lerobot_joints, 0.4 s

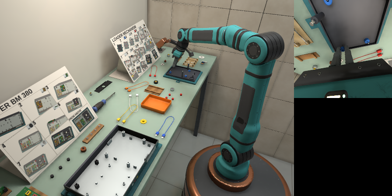R joints 10 -1 109 10 60 -41, 678 -77 891, 23 11 -97, -44 90 0, 12. Base. Camera -303 898 1613, 64 -49 -59, -60 -80 0
{"j1.pos": 10.2, "j2.pos": -0.8, "j3.pos": 108.8, "j4.pos": 10.1, "j5.pos": 60.2, "j6.pos": -40.6, "grip.pos": 11, "forward.pos": 0.0, "left.pos": 0.0, "turn_left.pos": 0.0}

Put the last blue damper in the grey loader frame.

{"j1.pos": 10.2, "j2.pos": -0.5, "j3.pos": 109.7, "j4.pos": 10.2, "j5.pos": 58.9, "j6.pos": -40.8, "grip.pos": 0, "forward.pos": 0.0, "left.pos": 0.0, "turn_left.pos": 0.0}
